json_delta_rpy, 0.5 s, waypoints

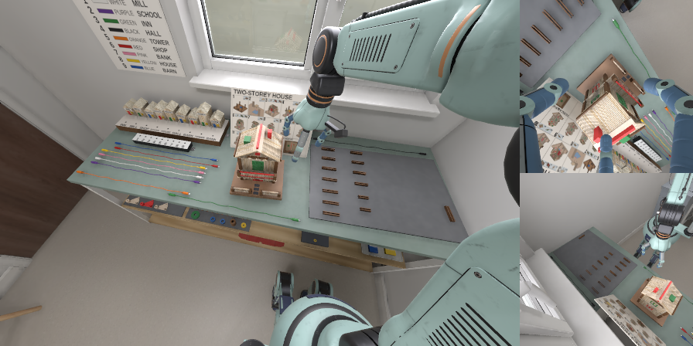R 427 178 1078, -3 9 -100, -35 93 9, 104, tips 0 -60 147, 52 30 147, -52 30 147. Base. Camera 43 224 1478, 53 11 -84, 21 -98 0

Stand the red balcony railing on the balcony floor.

{"arm": {"position": {"x": 4.2, "y": -33.0, "z": -1.1}, "rotation": {"roll": -4.7, "pitch": -1.1, "yaw": 23.9}, "thumb": {"thumb_x": 0.0, "thumb_y": -0.2, "thumb_z": 0.0}, "index": {"index_x": 0.3, "index_y": 0.1, "index_z": 0.0}, "middle": {"middle_x": -0.3, "middle_y": 0.1, "middle_z": 0.0}}, "base": {"forward": 0.0, "left": 0.1, "turn_left": 0.0}}
